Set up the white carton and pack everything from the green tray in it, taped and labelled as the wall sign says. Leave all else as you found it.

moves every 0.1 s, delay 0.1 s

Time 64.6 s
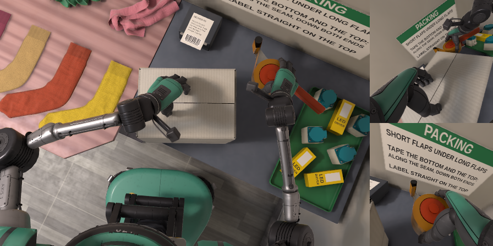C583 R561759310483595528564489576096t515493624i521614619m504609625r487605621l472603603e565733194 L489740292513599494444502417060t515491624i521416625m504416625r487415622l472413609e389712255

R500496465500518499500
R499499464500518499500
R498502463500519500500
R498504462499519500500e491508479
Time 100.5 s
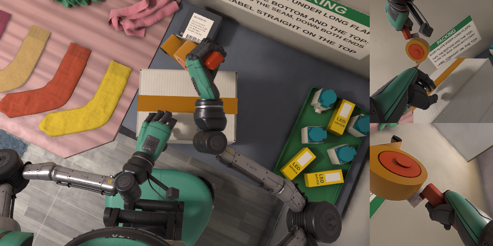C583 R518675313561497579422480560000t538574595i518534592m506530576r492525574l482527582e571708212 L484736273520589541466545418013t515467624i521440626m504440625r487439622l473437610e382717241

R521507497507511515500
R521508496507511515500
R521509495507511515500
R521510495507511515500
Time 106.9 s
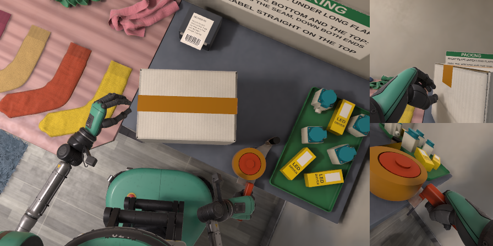C583 R546807218512599508599489497000t538573596i518534592m506530576r492525574l481527582e527727137 L451762289580549534501556417013t515467624i521440626m504440625r487439622l473437610e374736182

Rt500499500i500502501m500502501r499502500l499501501
Ri500502502m500502501r499502501l500501501
R499499500t498484513i503512517m499512521r498513521l498512511
Rt491462523i504533529m499529537r496541540l494540525
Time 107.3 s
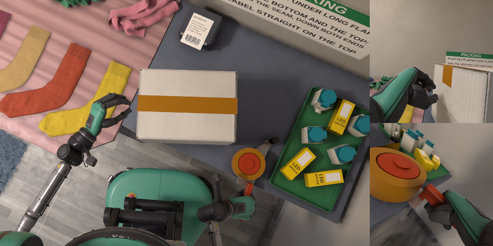C583 R546806218511599508599489497000t539570598i519536594m506531579r491526577l479529584e527727137 L451762289580549534501556417013t515467624i521440626m504440625r487439622l473437610e374736182

Rt483442525i504550529m499555542r496560540l493556523
R500500500t486458515i500552515m499538525r498538522l495538514
Rt487474505i497526504m499521510r500516505l501520501
Rt491490501i498501500m499506502r500505502l501506499
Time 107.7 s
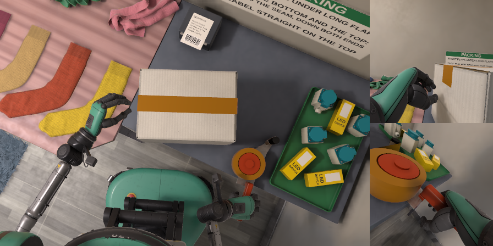C583 R546806218512599509599489497052t524518624i522591626m504579623r487578620l471581611e527727137 L451762289580549534501556417013t515467624i521440626m504440625r487439622l473437610e374736182

Rt493494500i499491500r500506502
R500499500m500504501r500506501l500503499
Rr500503500
R500500500t499499500
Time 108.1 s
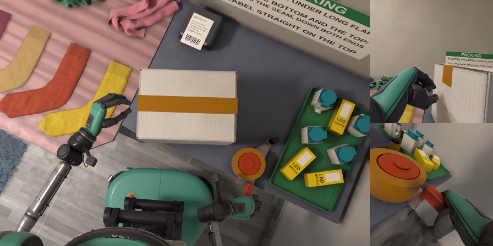C583 R546806218512599509599489497059t516510624i521585625m504583625r488584621l472586609e527727137 L451762289580549534501556417013t515467624i521440626m504440625r487439622l473437610e374736182

Rl500501500
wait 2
R500486500t500494500i500505500m500506500r500506500l501502500 L500485500499500500500t500505500i500494500m500494500r500495500l500494500
R500471500t500490500i500510500m500511500r500510500l501506499e505492492 L500470500499499501500t500511500i500488500m500489500r500491500l501491500
R500465500r500509500 L500463500498499501500t500516500i500484500m500487500r500485500l500489500
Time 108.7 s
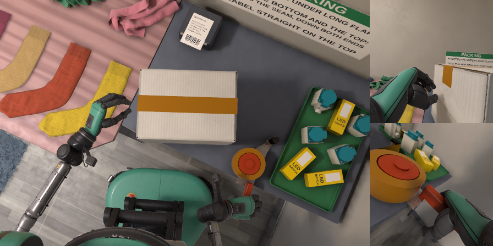C583 R546802218512599509599489497065t515507625i521587625m504587626r487588621l473589609e527725135 L451758289580550534501555417018t515469624i521437626m504437625r487436622l473434610e369733184

R500466500l500506498 L500463500498499501500t500518500i500483500m500486500r500482500l500483500
R500466501 L500464500498499501500t500518500i500482500m500485501r500486500l500483500
R500467506499498500500 L500467500t500518500i500482500m500483501r500482500l500484498
R501473524498493500500e510508512 L500479500499500501500t500513500m500485500r500487500l500491498
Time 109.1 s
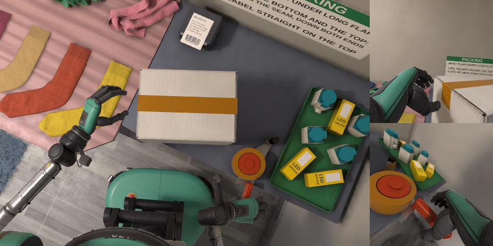C583 R546787218511599509599489497080t515500625i521594625m504595626r487594621l473595607e528723132 L450743290578552534502553415059t515491625i521415626m504418626r487417622l473413610e355724193

R501478542498488501500e516519528 L500492500m500490499l499493497
R503480552498485502500e517522535
R505480553498484503500e518520537
R508477551500484504500e520514535 Lr500499500
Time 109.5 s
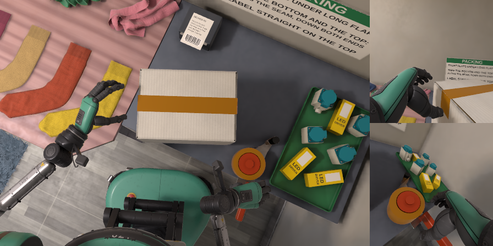C583 R547778236508599507598491516080t515499625i521594625m504595626r487595621l473595607e535731146 L450740290577553534502552415080t515501625i521406626m504406625r487406622l473407608e354722194

R510474548501483505500
R511472545502482506500
R513471542504482506500
R514471537506483506500
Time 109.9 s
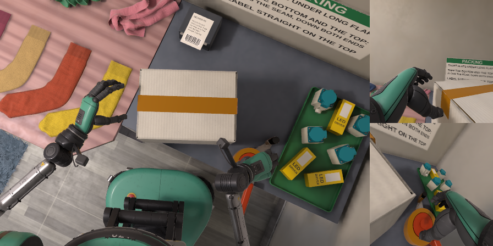C583 R550767256498600509592498540080t515499625i521594625m504595626r487595621l473595607e544734159 L450740290578553534502552415080t515501625i521406626m504406625r487405622l473407608e354722194

R514471534507484507500e522495517
R514472529507484507500
R514473526508484507500
R512474522510485507500
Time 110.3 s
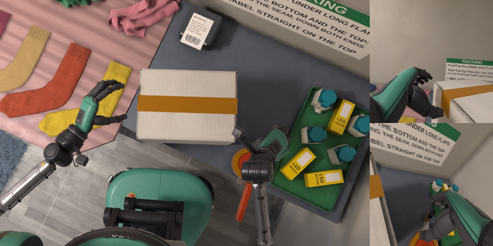C583 R556755270486598516579501561080t515499625i521594625m504595626r487595621l473595607e552732166 L450740290578553534502552415080t515501625i521406626m504406625r487405622l473407608e354722194

R511476519510486507500
R510478516511486507500
R508480515512486507500
R506482513512487507500
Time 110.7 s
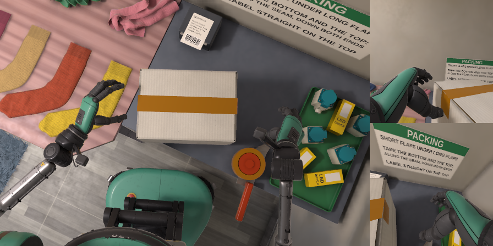C583 R560744279471592526564498577080t515499625i521594625m504595626r487595621l473595607e557729166 L450740290578553534502552415080t515501625i521406626m504406625r487405622l473407608e354722194

R505484511512487506500
R503486509513487506500
R501488508513488506500
R499490507514488505500
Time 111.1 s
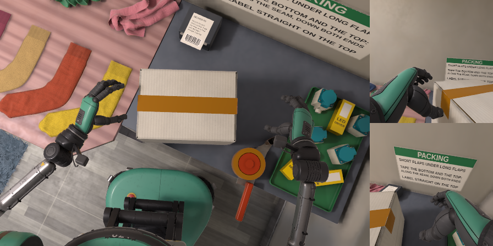C583 R561738283459585534550490586080t515499625i521594625m504595626r487595621l473595607e558728166 L450740290578553534502552415080t515501625i521406626m504406625r487405622l473407608e354722194

R497492506514488505500
R495494505514488505500
R493496505514488504500
R491498505515489503500
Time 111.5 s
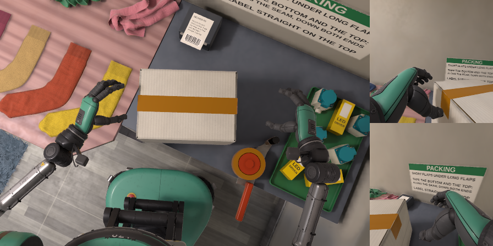C583 R559734287445572542533473590080t515499625i521594625m504595626r487595621l473595607e556729166 L450740290578553534502552415080t515501625i521406626m504406625r487405622l473407608e354722194

R489500504515489503500
R487502504515488503500
R486503503515488503500
R484505503515489502500
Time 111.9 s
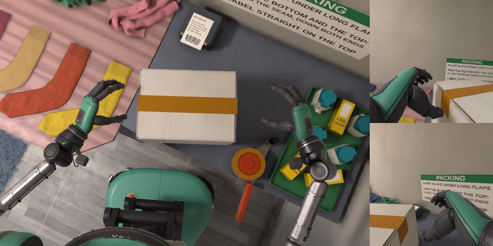C583 R553733289434559546520454587080t515499625i521594625m504595626r487595621l473595607e550734170 L450740290578553534502552415080t515501625i521406626m504406625r487405622l473407608e354722194

R482507503515489502500
R480509503516489501500
R480509503515490501500
R487506502509494500500
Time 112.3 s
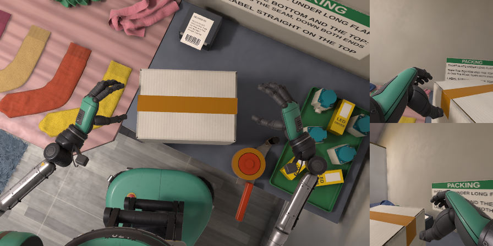C583 R547735290426548547509438578080t515499625i521594625m504595626r487595621l473595607e544737176 L450740290577553534502552415080t515501625i521406626m504406625r487405622l473407608e354722194

R496502500503498500500
hold
hold
R500500500
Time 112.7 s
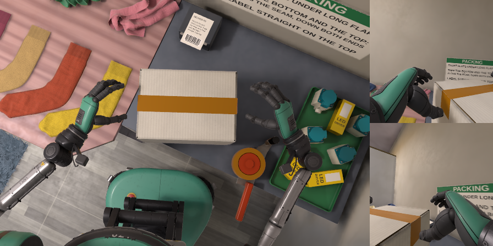C583 R543737290424544547506432573080t515499625i521594625m504595626r487595621l473595607e541739178 L450740290578553534502552415080t515501625i521406626m504406625r487405622l473407608e354722194

hold
L499500501
R499501500
hold
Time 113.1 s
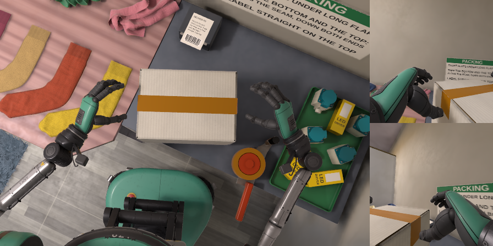C583 R543737290424544547506432573080t515499625i521594625m504595626r487595621l473595607e541739178 L450740290578553534502552415080t515501625i521406626m504406625r487405622l473407608e354722194

L500500500
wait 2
R500502500 L500502500
R500508500e494510505 L500509500e504512496
R500516500e491520507 L500518499e506523493
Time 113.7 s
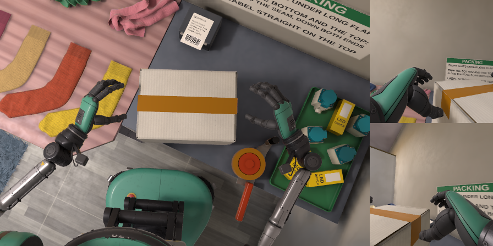C583 R543738290424544547506432573080t515499625i521594625m504595626r487595621l473595607e541739178 L450740290578553534502552415080t515501625i521406626m504406625r487405622l473407608e354722194

R500524501e492526506 L500526499499500500500e507530492
R500526501e493526505 L500526500e507530493
R500524500e495524504 L500524500e505527495
R500521500e496523503 L500522500e503525497
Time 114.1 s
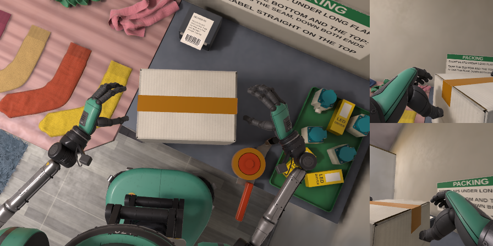C583 R543749290424544547506432573080t515499625i521594625m504595626r487595621l473595607e536751181 L450752290578553534502552414080t515501625i521406626m504406625r487405622l473407608e357736190

R500519500e497523503 L500519500e503524498
R500519500e497523503 L500519500e502524498
R500518500e497523503 L500519500e502523497
R500514500e497522503 L500515500e502522498
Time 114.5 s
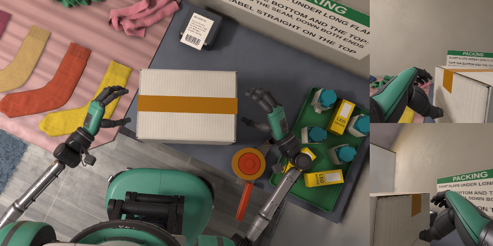C583 R543758290424544547506432573080t515499625i521594625m504595626r487595621l473595607e535761182 L450761290578553534502552415080t515501625i521406626m504406625r487405622l473407608e359746189

R500507500e498516503 L500506500500501501500e502516498
Re499507502 Le501507498
R500498499
hold
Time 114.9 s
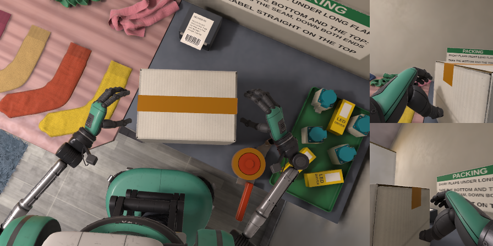C583 R543760290424544547506432573080t515499625i521594625m504595626r487595621l473595607e534765183 L450763290577554534501552415080t515501625i521406626m504406625r487405622l473407608e359750189

hold
R494501498e501499493 L508500499500500499500
R488501496e503498485 L516499499
R486500495500501500500e502498484 L518498499501500499500
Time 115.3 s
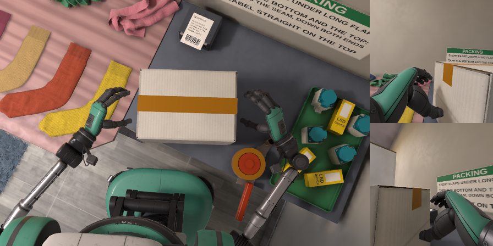C583 R541760290424544547506432573080t515499625i521594625m504595626r487595621l473595607e535764180 L452763290578553534501552415080t515501625i521406626m504406625r487405622l473407608e362752189

R487500496e500499487 L516498499
R489500498 L512499499
R492499500 L509499500
R495495500 L505494500
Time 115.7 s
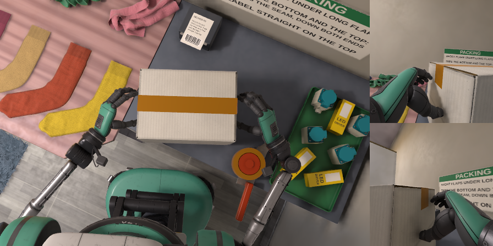C583 R537760288424544548506432573080t514499624i520594625m504595626r487595621l473595607e535764176 L458762289578552534502553415080t513501624i521406626m504406625r487405622l473407608e366755190

R496490501498500500500 L504489501498500500500
R499485503491500500500i502500500 L505485504491501500500t504500500e489492523
R501484504485500501500t504500500i503500500 L506484508484502500500t506500500
R502485505482501501500 L507484510481502500500i502500500
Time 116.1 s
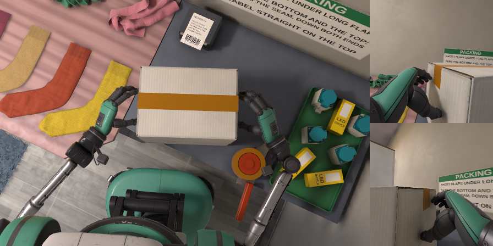C583 R537755289425548545507438578080t512500624i519595625m504595626r487595621l473595607e541762175 L459758291578556529501545411080t511501624i519406626m504406625r487405622l473407608e362753198

R502487506481501501500t505500500 L507487510481502500500t507500500i503500499
R502488506481501501500i504499500 L508488509481502501500t508499500
R502490506481501501500 L508490509480502501500t509499501i503500500
R502494506480501502500t506499501i504499501 L508493509480502501500
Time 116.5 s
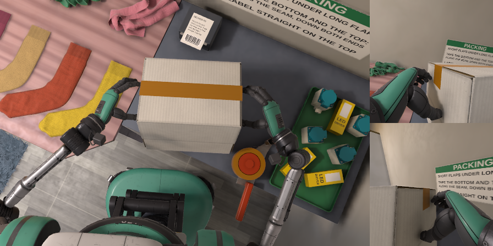C583 R539750291425558532510462592080t513500624i520595625m504595626r487595621l473595607e554756177 L461753295577562512499519402081t512501624i520405624m504406625r487405622l473407608e361748214

R501496506480501502500 L508496510481502501500t509499501
R501499506481501502500t506499500i503498501 L508498510481502501500t509499500
R501501506481501501500 L509501510481502501500t510498500
R502503506481501501500t503501500i501498500m500499500 L509503509480502501500
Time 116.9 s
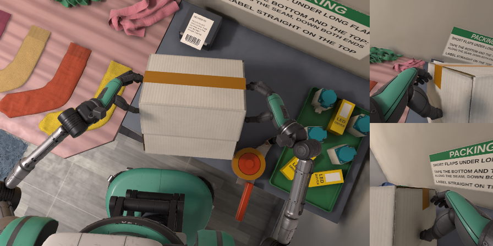C583 R541750293424563516512490599080t514500625i521595626m504595626r487595621l473595607e564749183 L462752299576565492497491400081t513501624i521406625m504406625r487405622l473407608e365745227

R502505506481501502500t501507501i500495501m500497500 L509504509480501501500t510498501
R501508506481502502500t501506501i501496501m500498500 L509507510481501501500t510498501
R502510506481502502500t502504501i501497501 L509510510481501502500i501501501
R502512507481501503500t504501500i502497500m500501500 L509512510481501502500
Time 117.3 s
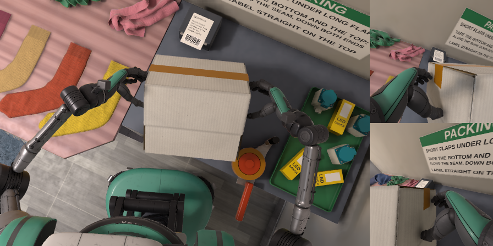C583 R543752295423564500515518597077t511502625i519595626m504593626r487595621l473595607e571742191 L464755304574561473496464407081t515501624i522405625m504406625r487405622l473407608e373743237

R502514507481501503500t504500500i502498500 L509514510480501502500
R502516507481502502500t504499500 L509517510480501502500
R502518506481502502500 L509518510481501502500
R502520506482501503500 L509521510481501503500
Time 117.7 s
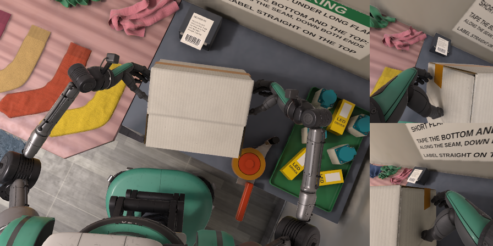C583 R545759297421559484516545588077t511502624i519595625m504593625r487595621l473595607e572738201 L467761308572553455496439421080t515500624i522405626m504406625r487405622l473407608e382741245

R502521507482501503500t504499500 L509523510481501503500i500502500
R502523507481502503500 L509524511481501503500
R502524507482502503500t504498500e493494527 L509525510482501503500l500497499
R500522505489501502500i502499500 L507522505488500502500
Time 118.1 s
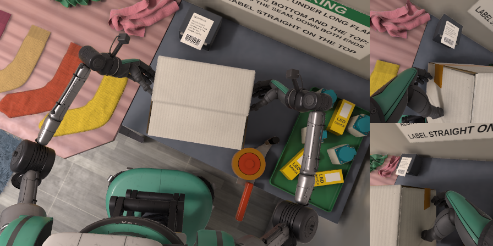C583 R547768299418549471516568572077t511502624i519595625m504593625r487595621l473595607e570736213 L469770312569541441497420440081t516501624i521405626m504406625r487405622l473407608e395736253

R500516502496500501500 L503516501
R505504498m500501500 L494504500t507498500
R512497496 L487496501
R511495498 L488495502t501499500i500500499
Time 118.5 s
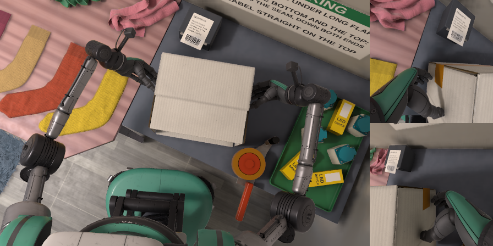C583 R549773300417546468515573567079t514500624i520594625m504594625r487595621l473595607e569736215 L468775313569537438497416446079t520500625i522407626m504406625r487405622l473404607e397736253

R505498500t500499500 Lt494501500i499499500
Lt493502500
hold
hold
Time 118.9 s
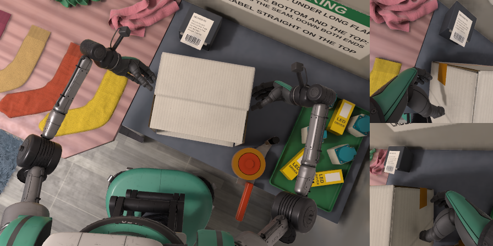C583 R552772300417546468515573567080t515499624i521594625m504594625r487595621l473595607e569735215 L465774314569538438498416446080t517501625i521406626m504406625r487405622l473404607e395736253

R500499499 Lt499500500
R502499499504500499500 L497500500504500500500
R505499498511500498500 L494500500511499499500
R506499497517500497500 L493499498517499498500
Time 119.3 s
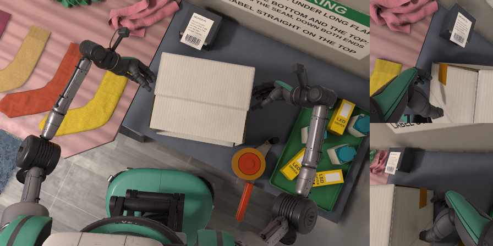C583 R553772300418549472516568572080t515499624i521594625m504594625r487595621l473595607e570736212 L464774314570542442498420440081t515501624i521406626m504406625r487405622l473404607e392738251

R505499496519500497500 L493498497519499498500
R505499496519500497500 L494498497519499498500
R504499497519500498500 L495499498518499498500
R503500497519500498500 L497500498518499498500e479508482
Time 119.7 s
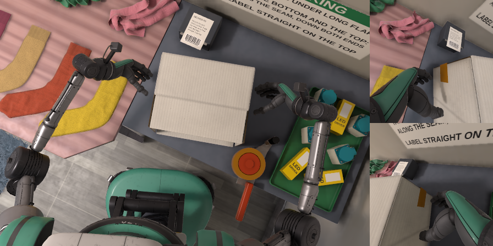C583 R555772299420559487518544588080t515499624i521594625m504594625r487595621l473595607e572739200 L462774313571555456497440420081t515501624i521406626m504406625r487405622l473404607e382743243

R502500497519500497500 L498500498519499498500
R501500497519500497500 L499499498519500498500
R500500496519501498500 L499499497519500498500
R500501496519501498500 L500499497519500498500
